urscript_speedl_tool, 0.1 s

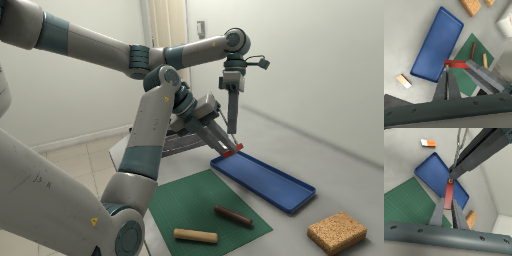R 79 346 606, 61 79 11, 77 -55 -31, 21. L 103 324 688, -9 93 -34, -28 -36 -89, 5. Camera 476, -2 41 91, 100 6 0

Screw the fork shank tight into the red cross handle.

speedl(in_tool([0.000, 0.000, 0.000, 0.00, 0.00, 0.00]), a=5) # right
rq_move(255) # right
speedl(in_tool([0.000, 0.006, 0.000, 0.50, 0.00, 0.86]), a=5) # left
rq_move(224) # left
